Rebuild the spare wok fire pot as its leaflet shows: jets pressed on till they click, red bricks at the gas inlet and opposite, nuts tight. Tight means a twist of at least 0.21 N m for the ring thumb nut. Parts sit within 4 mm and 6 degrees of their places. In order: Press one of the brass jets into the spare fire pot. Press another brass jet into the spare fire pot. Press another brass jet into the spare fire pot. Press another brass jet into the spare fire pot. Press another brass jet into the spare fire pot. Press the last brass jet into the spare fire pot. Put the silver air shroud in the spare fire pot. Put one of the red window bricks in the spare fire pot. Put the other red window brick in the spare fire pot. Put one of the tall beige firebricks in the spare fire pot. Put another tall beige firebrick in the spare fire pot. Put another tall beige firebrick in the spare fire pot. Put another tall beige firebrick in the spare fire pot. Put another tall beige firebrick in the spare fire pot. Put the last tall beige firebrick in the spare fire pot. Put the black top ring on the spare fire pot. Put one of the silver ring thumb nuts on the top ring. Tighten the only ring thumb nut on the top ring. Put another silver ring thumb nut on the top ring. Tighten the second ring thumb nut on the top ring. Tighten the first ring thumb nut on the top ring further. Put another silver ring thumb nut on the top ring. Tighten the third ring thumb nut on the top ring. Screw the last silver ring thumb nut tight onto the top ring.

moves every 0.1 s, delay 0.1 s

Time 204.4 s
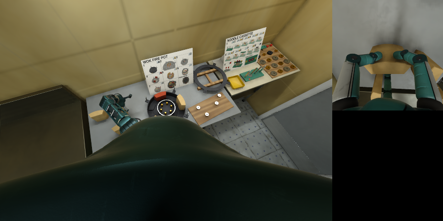C567 R423703342500600500494500400040t500477649i521512650m467519652e468628280

R520465498500504500500t499516492i472492484
R529463498500506500500t499516493i472492485
R540468497500509500500t499516493i472493485
R547474497500511500500t499515493i472493485
R552476497500512500500t499515492i473494485
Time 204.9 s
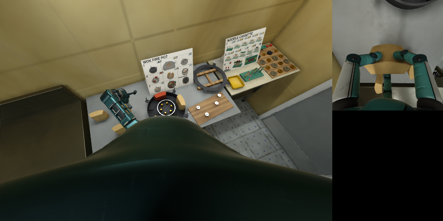C567 R437687342500600500483500401040t500477649i521512650m467519652e476635276

R552477497500512500500t499515493i473494486
R553477496500512500500t499515493i473495486m540477475
R553478496499512500500t499515493i473495486
R553479496499512500500t499514493i473496486
R554480496500512499500t499514494i473496487
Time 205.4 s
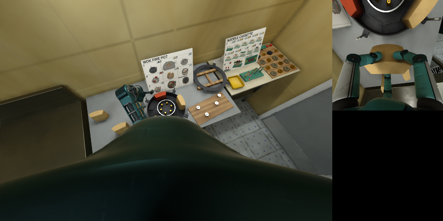C567 R463677340499600500463500407040t500477649i520512650m467519652e488640270

R555483496500512499500t499514494i473497487
R555487496500512500500t499514494i473497487
R556491496500512500500t499513493i473498487
R556494496500512499500t498513493i473498487m541476474
R556496496500512499500t498513494i473499488
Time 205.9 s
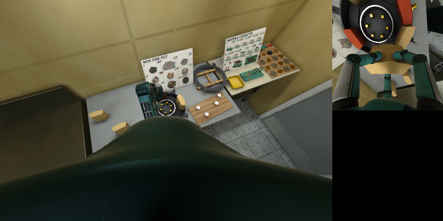C567 R492671338499600500444500417040t500477649i520512650m467519652e497642267

R556498496500512500500t498513494i474499488
R557498496500512500500t498512495i474500488
R556498496500512499500t498512495i474500488
R552500497500511499500t498512495i474501489
R547503497501509499500t498512495i474501489
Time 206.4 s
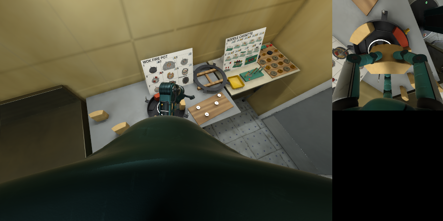C567 R518671336500600500429499430040t500476649i520512650m467519652e505643265

R537505497501507500500t498512495i474502489
R526506498500506500500t498512495i474502489
R515506499t498512495i474502489
R507505500501502499500t498512494i474502488
Rt498512494i474502488m541476473
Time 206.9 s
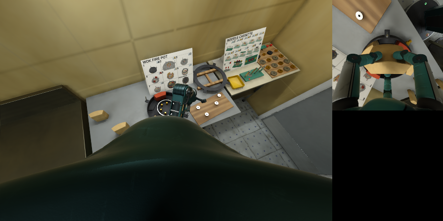C567 R536675335500600500421499439040t500476650i520512650m467519652e509643265

Rt498512494i474502489
Rt498512495i474502489
R500498499t498512495i474502489
Rt498512495i474502489
Rt498512494i474502489
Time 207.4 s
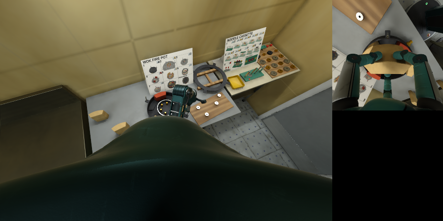C567 R536676335500600500420501440040t500476650i520512649m467519652e508643264

Rt498512494i474502489m541476473
Rt498512495i474502490m541476473
Rt498512495i474502490m541476473
Rt498512495i474502490m541476473
R500497499500500501500t498512494i474502489
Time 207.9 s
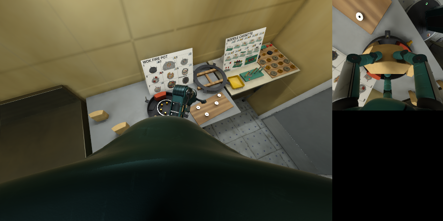C567 R536676335500600500420501440040t500476650i520512650m467519652e509643264

R500498499t498512494i474502489
R501500499501500502500t498512494i474502489
R501506499502500503500t498512495i474502490
R501512499502499503500t498512495i474502490
R500520499t498512495i475502490
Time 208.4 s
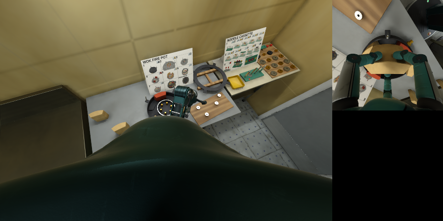C567 R536678335497600502420499439040t500476650i520512650m467519652e509643264

R500526499t498512494i475502489m541475472
R500529499t498512495i475502490m541475472
R500529500t498512495i475502490m541475472
R500529499t498512495i475502490m541475472
R500527499t498512495i475502490m541475472
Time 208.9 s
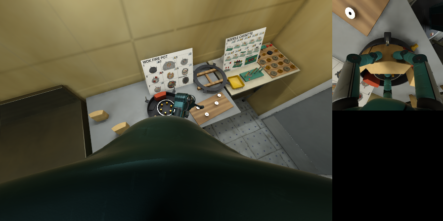C567 R537693335497600502421498439040t500476650i521512650m467519652e508644260

R500522499t498512495i475502490m541475472
R500517500t498512495i475502490m541475472
R499511500t498512495i475502490m541475472
R499505500t498512494i475502490m541475472
Rt498512494i475502490m541475472
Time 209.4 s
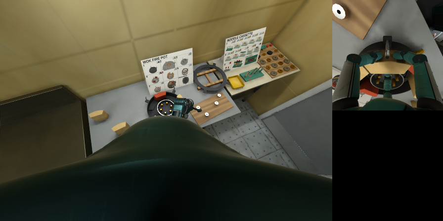C567 R536704335497600502421499439040t500476650i521512650m467519652e508644259

R500498499t498512494i475502490m541475472
Rt498512495i475503490m541475472
Rt498512495i475503490m541475472
Rt498512495i475503490m541475472
Rt498512495i475503490m541475472
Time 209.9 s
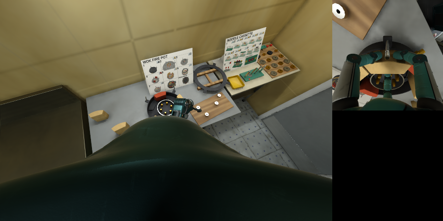C567 R537704335497600502421499439040t500476650i521512650m467519652e508644259

R500500499t499509496i482498493m533480482
Rt500503499i494500498m512493496
R500499499t500499500i501500500m500500501
Rt500499500i501501500m499500500
R500497500t500498500i502501500
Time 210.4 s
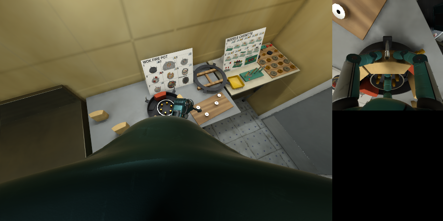C567 R537704335497600502421499439042t500476650i521512650m466520653e508644259

R499493500t500498500i502501500m500500499
R499486500t500492501i507504501m497502500
R500476499t500489502i510506502m495503500
R499467499t500490502i510505502m497502500
R495461499t500494501m500500499
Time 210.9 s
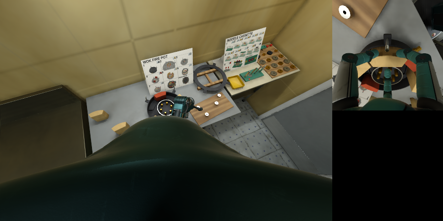C567 R537697335497600503421499439059t500465652i530517651m461522653e508644259

R488460498t500495501i505503501m501500500
R477468495499498500500t500495500i504502500
R466479492499497500500i503502500m501500500
R455492490499496500500
R448501488500495500500m501499500
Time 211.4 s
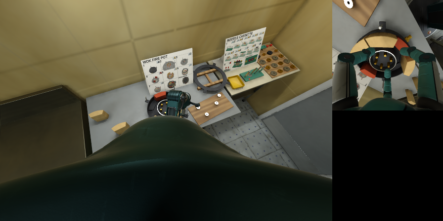C567 R525681332497600502423499437069t500458652i536521652m462522652e506644259

R444505487500495500500
R442507487499495500500
R443507488499495500500
R443508487499495500500
R442507487500495500500
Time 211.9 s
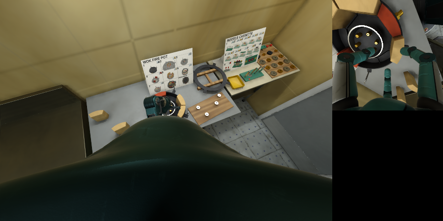C567 R496684326498600502429500430069t500457652i537521652m463522653e502645252

R442507488500495500500
R442507488499495501500
R442507487499494501500
R442506488499494501500
R442506488499495500500
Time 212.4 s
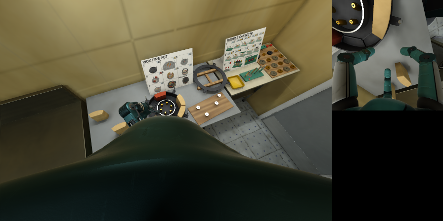C567 R466687319499600502436501423069t500457652i537521652m463522653e497645254

R442507488499495500500
R442507487499495500500
R443506487499495501500
R444506488500495501500
R451505489500496501500
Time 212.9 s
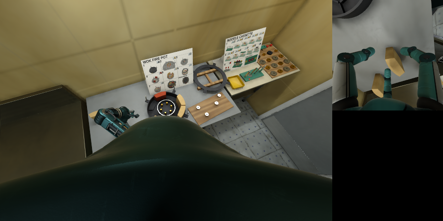C567 R437691312500600500443500418069t500457652i537521652m463522653e483641260

R460504491499496500500
R472503494
R482502496500498501500
R492501498500499501500
hold
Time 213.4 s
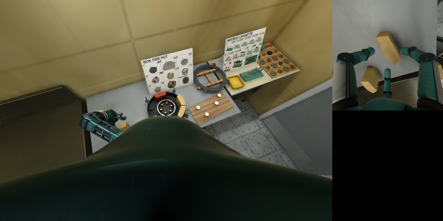C567 R421693309500600500447500415069t500457652i537521652m463522653e470636263

hold
hold
hold
hold
hold
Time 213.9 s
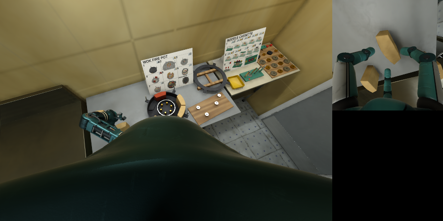C567 R420693309500600500447500415069t500457652i537521652m463522653e469636263

hold
R500500501
hold
hold
hold
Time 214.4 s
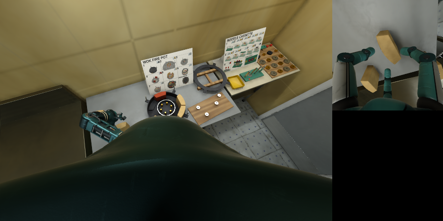C567 R420693309500600500447500415069t500457652i537521652m463522653e469636263

R500503500
R500508500
R501515501
R501521501
R501523501
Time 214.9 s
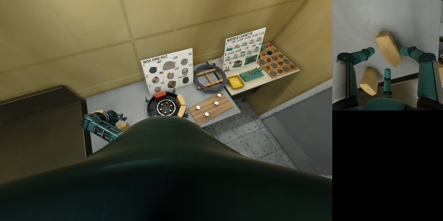C567 R420696309500600500447500415069t500457652i537521652m463522653e469636263

R500521500
R500515500
R500509500t500502500i498499500m502499500
Rt500508500i493496500m507496500
Rt500512500i490494500m510494500
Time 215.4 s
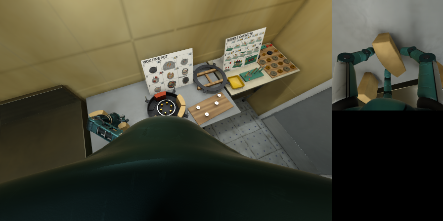C567 R420705309500600500447500415067t500458652i536521652m464521653e468635264

R500500500t500512500i490494500m511494500
Rt500502499i497498499m504498499
Rt500511495i483490493m515491493
Rt500522490i469482483m528484484
Rt500527487i463479477m534481479
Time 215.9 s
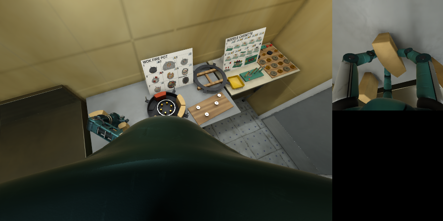C567 R420706309500600500447500415047t500470651i530517652m474515651e468635264

Rt500524489i462478477m531483482
R500499500t500519491i462478478m527485484
R499499501m527486484
R499499502m527486484
R499499502m527487485
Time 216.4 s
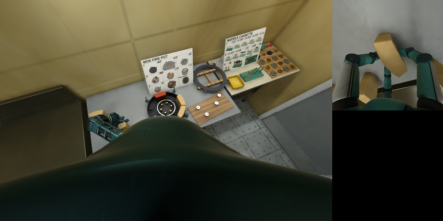C567 R420706309500600500447500415041t500475649i532518652m478513650e468635264

R499499502m527488485
R499499502501501500500m527488485
R500498503501505500500m527489485
R501496506501510501500i461477477m527489485
R500494512501520503500t501517492m527490485
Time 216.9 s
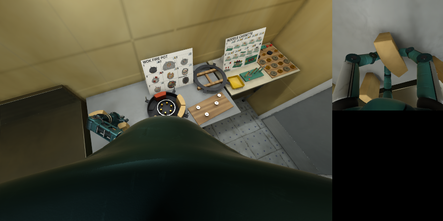C567 R420706311500600500443500418040t500476649i532519652m479512650e467634265

R499491517502529505500t501516492i461477477m527491485
R498488524503539507500m528491485
R499487528502545508500t501516493m528491485
R501484531501549509500t501516492i461477476m527492485
R504485531500550508500t501516493i461477476m527492485
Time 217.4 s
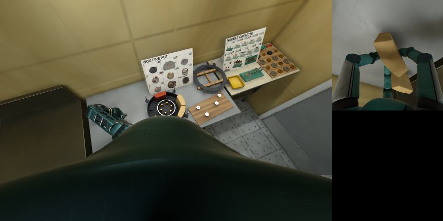C567 R419702322491599507406493467040t500476649i532519652m479512650e462628274

R506486531499550508500t501515493i461477476m527493485
R507486531498550509500t501515493i460477476m527493486
R509486530498550509500t501515493m527494486
R511485530498549509500t501515493m527494486
R513485527497549509500t501515493m527494486
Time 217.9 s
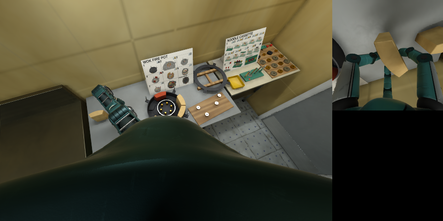C567 R423696338486598516418479553040t500476649i532519652m479512650e459616291

R515484525496549509500t501514493m527495486
R519484519495549509500t501514494m527495487
R523483514495549509500t501514494m527496487
R527483507495549509500t501514494i460476475m527496487
R529482504496549509500t501513494i460476475m527497487
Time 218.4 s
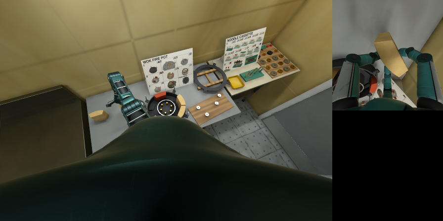C567 R432688348488597521494479597040t500476649i532519652m479512650e470617298

R530482501496549509500t501513494i460476475m527497487
R530481500496549510500t501513494i460476475m527498487
R530481497496549509500t501513494i460476475m527498488
R531481494495549508500t502513495i460476475m526498488
R532482489493549507500t502512495m526499488
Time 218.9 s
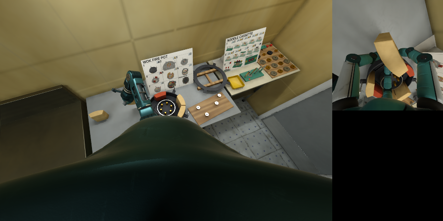C567 R447680349493597521574491566040t500476649i532519652m479512650e487631288

R532483485491549506500t502512494m526499488
R532485481489550504500t502512494i460476474m526500488
R531487479489550502500t502512494m526500488
R529491480490548501500t502512495m526501489
R525494484492543500500t502512495i460476474m526501489
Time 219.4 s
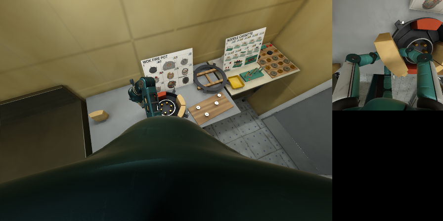C567 R462674341498600508600503493040t500476649i532519652m479512650e497640275

R519499489495534500500t502511495i460476474m526501489
R514502493498526499500t502512495i460476474m526501489
R508504496499515499500t502512495i460476474m526502489
R504504499500507499500t502512495i460476474m526502489
Rt502512495i460476474m526502489
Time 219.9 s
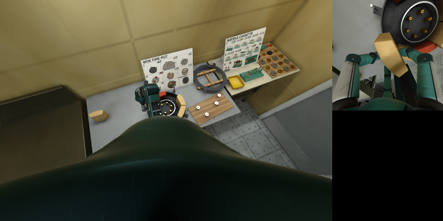C567 R472675336499600500580500440040t500476650i532519652m479512650e499643266

Rt502512495i460476474m526502489
R500498499t502512495i460476474m526502489
Rt502512495i460476474m526502489
Rt502512495i460476474m526502489
R500497500t502512494i460476473m526502489
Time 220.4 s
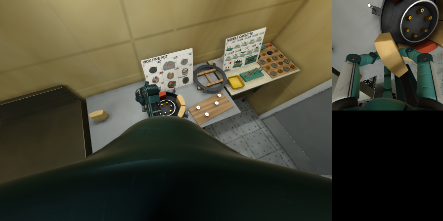C567 R472676336500600500579500439040t500476650i532519652m479512650e500643265

Rt502512494i460476473m526502489
Rt502512494i460476473m526502489
Rt502511495i460476473m526502489
Rt502511495i460476473m526502489
Rt502511495i460476473m526502489
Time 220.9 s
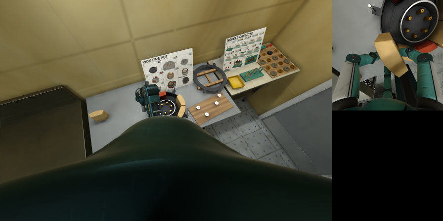C567 R472676336500600500579500439040t500476649i532519652m479512650e500643265

Rt502511495i460476473m526502489
R500497499t502511495i460476473m526502489
Rt502511495i460476473m526502489
Rt502511495i460476473m526502490
Rt502511495i460475473m526502490
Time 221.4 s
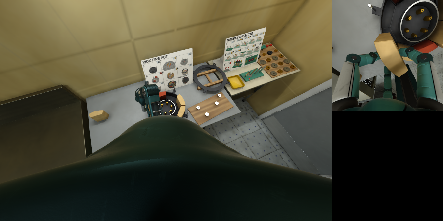C567 R472676336500600500579500439040t500476649i532519652m479512650e500643265

Rt502511495i460475473m526502490
Rt502511495i460475473m526502490
R500498499t502511495i460475473m526502490
R500499499501501499500t502511495i460475473m526502490
R500504499501501498500t502511495i460475473m526502490
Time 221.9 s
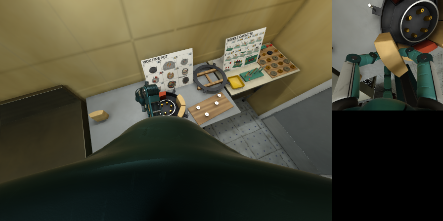C567 R472676335500600500579500439040t500476649i532519652m479512650e500643265

R500510499502500498500t502511495i460475473m525502490
R500518499t502511495i460475473m525502490
R500524499501500499500t502511495i460475472m525502490
R500528500t502511495i460475472m525502490
R500529500t502511495i460475472m525502490
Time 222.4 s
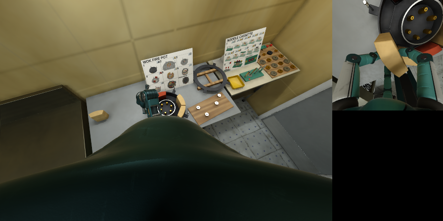C567 R472685335502600502579499438040t500476649i532519652m479512650e500644262

R500528499t502511495i460475472m525502490
R500527499t502511495i460475472m525502490
R500524499t502511495i460475472m525502490
R501519499t502511495i460475472m525502490
R501512500t502511495i460475472m525502490
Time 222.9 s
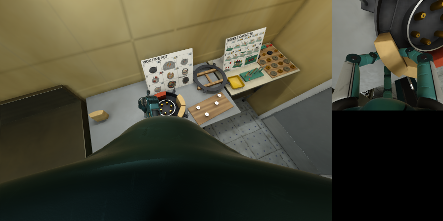C567 R472701335502600502579499438040t500476649i532519652m479512650e501644259

R500507500t502511495i460475472m525502490
R500502500t502511495i460475472m525502490
Rt502511495i460475472m525502490
Rt502511495i460475473m525502490
Rt502511495i460475473m525502490
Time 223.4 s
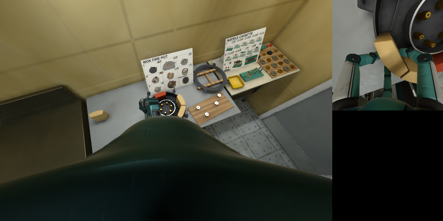C567 R472704336502600502579500438040t500476649i532519652m479512650e501644259

Rt502511495i460475473m525502490
Rt502511495i460475472m525502490
Rt502511495i460475472m525502490
R500500499t501506498i477486490m512499496
R500499499t500501500i500500501m501500500
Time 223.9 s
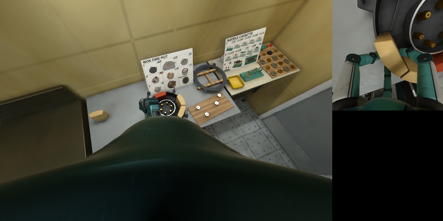C567 R472704336502600502579500438040t500476649i532519652m479512650e501644259

Rt500499500m499500500
Rt500498500i501500500m498501500
R501496500t500498500i500500499m498501500
R501490500t500497500i501500499m498501500
R500481500t500489501i504502499m491505501
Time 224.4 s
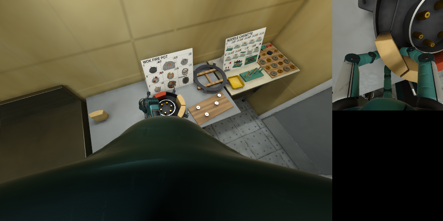C567 R472704336502600502579500438046t500474650i535520653m477513650e501644260

R500471499t500487502m488507502
R498463498t500491502i502501500m491505502
R494459494499499500500i499500500
R487464488499496500500t500496500i501500500m497502500
R479474481499494500500i500500501
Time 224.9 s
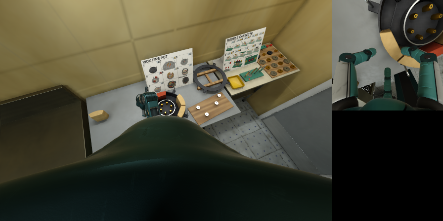C567 R470686334502600502579500439065t500461652i538522652m466520652e500644260

R471487473499492500500t500497500i499499500
R464497466499490500500m499501500
R459504461499488500500i499499500
R458507460499487501500
R458508460499488501500
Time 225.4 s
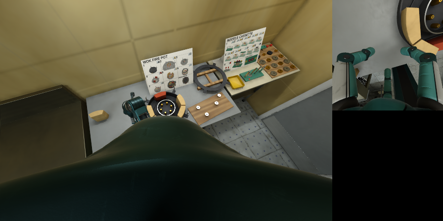C567 R455682320502600502588499452069t500457652i537522652m464521652e499645255

R458508460499488501500
R457508460499488501500
R457508460499488501500
R457507460499488501500
R458507460499487501500
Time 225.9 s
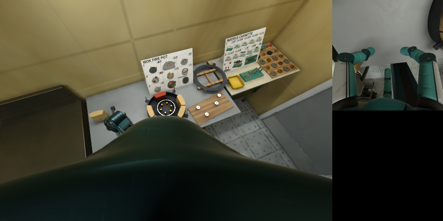C567 R433686299502600501596499472069t500457652i537521652m463521652e497645251

R457507460499487501500
R457508460499488501500
R457507461499488501500
R458507461499488501500
R461507464499489501500
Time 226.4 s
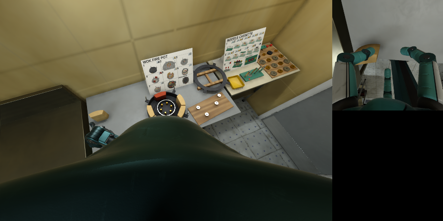C567 R409690276501600501600499497069t500457652i537521652m463521652e488644252

R466506468499490501500
R474504476499493502500
R483502484499495502500
R491501491499497501500
hold
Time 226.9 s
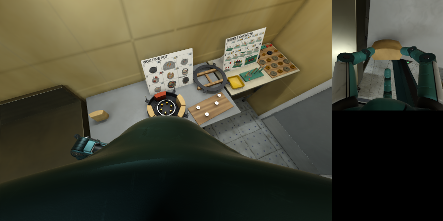C567 R395693263500600500599500511069t500457652i537521652m463521652e477641251

R499500500
hold
hold
hold
hold
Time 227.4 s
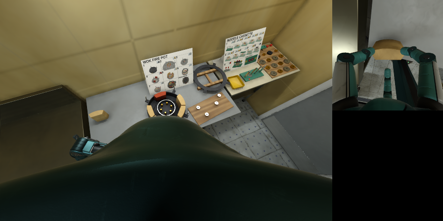C567 R394693262500600500599500511069t500457652i537521652m463521652e476641251

hold
R500500501
hold
hold
hold
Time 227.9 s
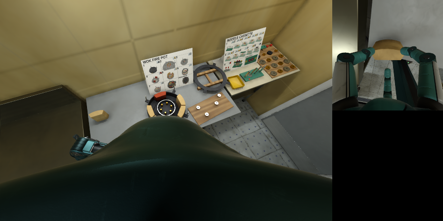C567 R394693262500600500599500511069t500457652i537521652m463521652e476641251

R501504500
R501508500
R501515501
R500521501501501500500
R501523501
